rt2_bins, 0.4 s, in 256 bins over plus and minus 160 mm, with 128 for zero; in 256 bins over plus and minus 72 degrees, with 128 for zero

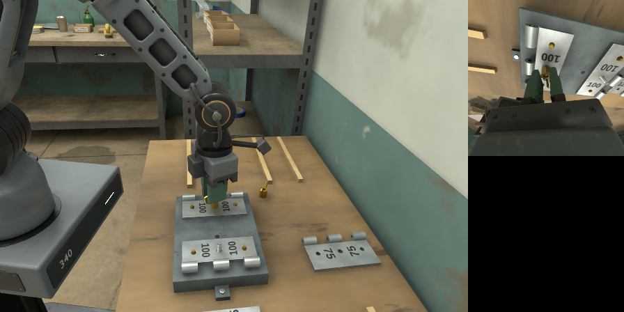R 423 101 924, 0 0 -100, 58 -82 0, 15. Base. Camera 506 -398 1319, -8 85 -52, 99 11 3

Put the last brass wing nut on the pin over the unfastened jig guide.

0 147 147 152 128 128 144 195 128 128 128
